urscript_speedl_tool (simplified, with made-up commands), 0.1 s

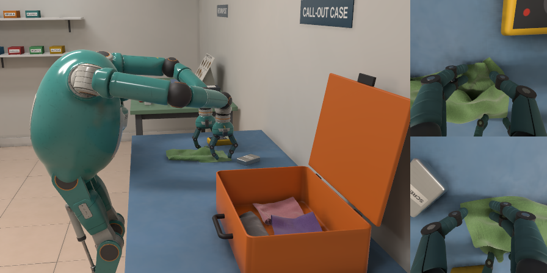R 71 594 1822, 0 100 -1, -99 0 -13, 38, tips 0 -28 146, 12 27 147, -12 27 147. L -1 596 1950, 0 100 0, 99 0 15, 38, tips 0 28 145, 12 -27 146, -12 -27 147. Base. Camera 1419, 0 27 96, 100 1 0

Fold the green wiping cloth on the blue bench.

right: speedl(in_tool([0.000, 0.005, 0.015, 0.00, 0.00, 0.00]), a=5)
right: rq_move(179)
right: set_thumb([0.000, 0.000, 0.000])
right: set_index([0.000, 0.000, 0.000])
right: set_middle([0.000, 0.000, 0.000])
left: speedl(in_tool([0.005, 0.000, 0.015, 0.00, 0.00, 0.00]), a=5)
left: rq_move(178)
left: set_thumb([0.000, 0.000, 0.000])
left: set_index([0.000, 0.000, 0.000])
left: set_middle([0.000, 0.000, 0.000])
set_base([0.000, 0.000, 0.00])
